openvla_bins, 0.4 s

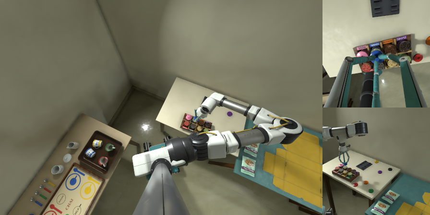R 307 92 1046, 1 36 93, 42 85 -33, 8, tips 0 -8 198, 11 7 199, -9 5 199. Base. Camera 1142, -1 -36 -93

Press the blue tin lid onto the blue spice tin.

127 133 143 128 128 128 0 128 128 128 128 128 128 128 128 128 128 128 128
